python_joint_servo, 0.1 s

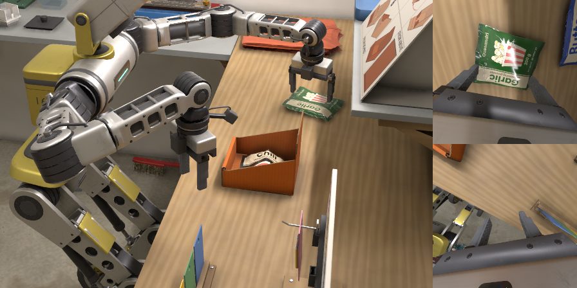R joints 126 67 -105 115 -70 101 2, 365 -295 155, 0 0 -100, 71 -71 0, 60. L joints 91 38 -85 61 -102 96 92, 579 336 57, 5 17 -98, 95 -32 -1, 108. Torso joints 256. Base. Camera 631 -1392 950, -16 83 -53, 98 20 1
right.servo_j([2.200, 1.178, -1.839, 2.001, -1.222, 1.758, 0.037])
right.gripper.move(0.060)
left.servo_j([1.590, 0.670, -1.485, 1.061, -1.786, 1.678, 1.612])
left.gripper.move(0.108)
torso.move(0.256)
base.move(0.000, 0.000, 0.000)

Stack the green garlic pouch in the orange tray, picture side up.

left.servo_j([1.557, 0.680, -1.491, 1.031, -1.796, 1.631, 1.568])
